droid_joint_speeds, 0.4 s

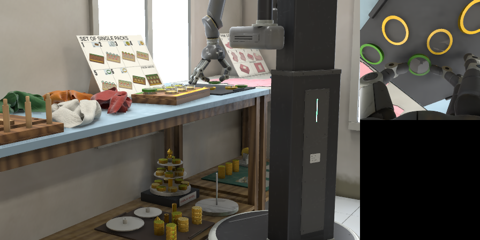R joints 1 46 -3 104 -9 35 -89, 597 -39 42, -1 -4 -100, 22 97 -4, 49, tips 0 -39 161, 30 110 168, 0 33 161, -30 110 168. Torso joints 794. Base. Camera -1518 1248 277, 87 -45 -17, -46 -89 -1

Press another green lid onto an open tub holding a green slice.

[-0.11, -0.35, 0.12, 0.34, 0.08, -0.01, 0.13, 0.78, 0.000, 0.000, 0.000, 0.000, -0.016, 0.010, 0.000, 0.000, 0.000, 0.000, -0.014, 0.007, 0.000, 0.000, 0.000, 0.000]
